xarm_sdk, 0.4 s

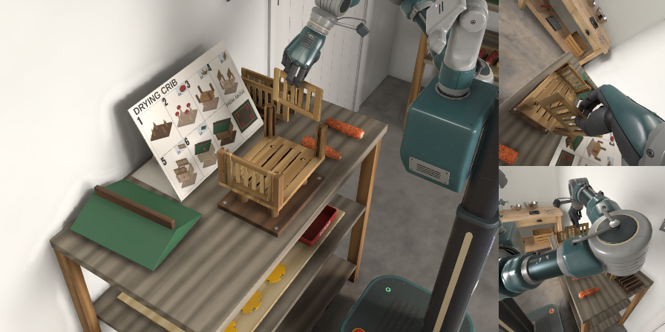R 417 90 1150, 25 -3 -97, -5 100 -4, 3, tips 16 40 124, 21 59 124, 4 57 122, -10 40 66, -22 39 59. Base. Camera -251 1228 2063, 43 -59 -68, -81 -58 -2
arm.set_servo_cartesian([417.2, 90.2, 1149.8, -177.7, 14.2, -176.7])
arm.set_gripper_position(31)
arm.move_thumb(15.9, 39.7, 123.6)
arm.move_index(20.7, 58.9, 123.7)
arm.move_middle(3.7, 57.5, 122.4)
arm.move_ring(-9.7, 39.9, 65.6)
arm.move_little(-21.6, 39.0, 59.4)
base.move(0.0, 0.0, 0.0)

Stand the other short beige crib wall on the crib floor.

arm.set_servo_cartesian([415.9, 88.5, 1142.7, -178.7, 15.6, -173.6])
arm.set_gripper_position(0)
arm.move_thumb(16.6, 49.5, 120.1)
arm.move_index(20.5, 53.8, 121.9)
arm.move_middle(4.0, 53.6, 120.6)
arm.move_ring(-9.8, 39.9, 66.2)
arm.move_little(-21.3, 38.9, 59.8)
base.move(-0.1, 0.1, 0.0)
